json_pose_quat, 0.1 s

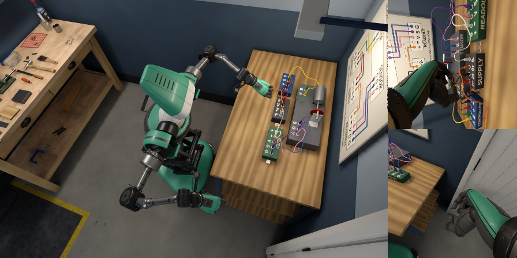R 417 -401 229, 1 36 -93, 100 -8 -2, 9, tips 18 30 106, 18 64 108, 6 44 74, -10 40 66, -21 39 59. L 560 311 183, 46 52 -72, -75 66 -1, 9, tips 18 -30 106, 18 -64 107, 7 -43 74, -10 -40 66, -21 -39 59. Base. Camera 517 -643 1347, -24 45 -86, 95 29 -11
{"right": {"position": [0.417, -0.401, 0.229], "rotation": [0.131, -0.726, -0.664, -0.125], "gripper": 0.009, "thumb": [0.018, 0.030, 0.106], "index": [0.018, 0.064, 0.108], "middle": [0.006, 0.044, 0.074], "ring": [-0.010, 0.040, 0.066], "little": [-0.021, 0.039, 0.059]}, "left": {"position": [0.560, 0.311, 0.183], "rotation": [0.342, -0.386, 0.843, 0.150], "gripper": 0.009, "thumb": [0.018, -0.030, 0.106], "index": [0.018, -0.064, 0.107], "middle": [0.007, -0.043, 0.074], "ring": [-0.010, -0.040, 0.066], "little": [-0.021, -0.039, 0.059]}, "base": [0.000, 0.000, 0.000]}

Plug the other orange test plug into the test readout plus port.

{"right": {"position": [0.418, -0.394, 0.231], "rotation": [0.128, -0.726, -0.665, -0.121], "thumb": [0.018, 0.030, 0.107]}, "left": {"position": [0.561, 0.318, 0.181], "rotation": [0.340, -0.387, 0.844, 0.146], "middle": [0.006, -0.043, 0.074], "ring": [-0.010, -0.040, 0.067]}, "base": [0.009, 0.045, 0.086]}
